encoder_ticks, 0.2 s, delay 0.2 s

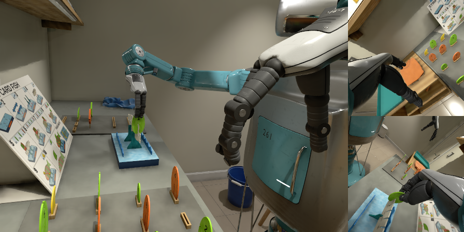R joints 86 58 -57 88 115 -88 -57, 508 -280 183, 1 5 -100, 3 100 5, 0, tips 14 38 125, 24 52 126, 6 54 126. L joints -14 113 58 124 95 -79 54, 450 288 317, 0 0 -100, -100 0 0, 96, tips 15 12 123, 21 -106 124, 4 -106 125. Torso joints 224. Base. Camera 623 459 399, -30 -91 -28, -95 29 9
3021,2713,1401,3051,3360,1049,1398,0,14,38,125,24,52,126,6,54,126,1888,3337,2709,3459,3131,1152,2663,96,15,12,123,21,-106,124,4,-106,125,224,0,0,2048

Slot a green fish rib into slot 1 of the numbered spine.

3031,2692,1393,3017,3359,1025,1402,0,15,43,124,23,49,125,6,53,125,1887,3337,2708,3458,3131,1152,2662,96,15,12,123,21,-106,124,4,-106,125,224,0,0,2048
